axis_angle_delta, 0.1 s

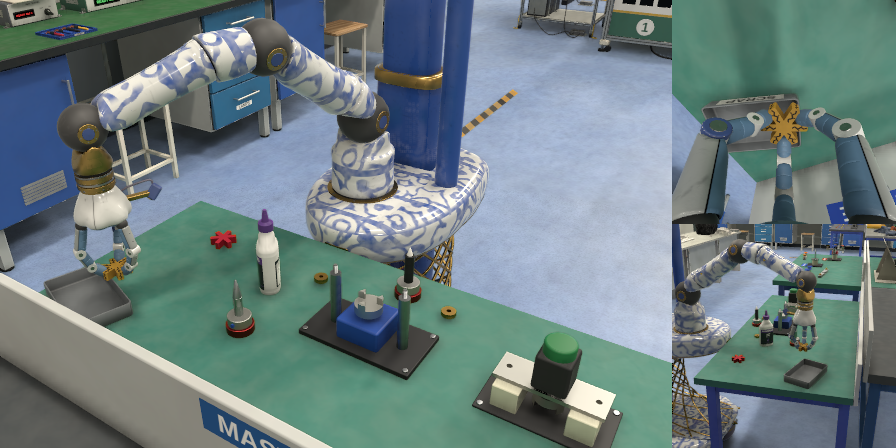R 617 -165 100, -1 1 -100, 82 57 0, 30, tips 0 -23 146, 20 11 147, -20 11 147. Base. Camera 1182 668 715, -72 -48 -50, -55 84 -1

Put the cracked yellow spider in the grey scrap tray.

position: 1.5 -4.4 -1.5; rotation: 0.03 -0.14 0.99 3.5; gripper: 1.5; thumb: 0.0 0.4 -0.1; index: -0.6 -0.3 -0.2; middle: 0.6 -0.3 -0.2
base: 0.0 0.0 0.0
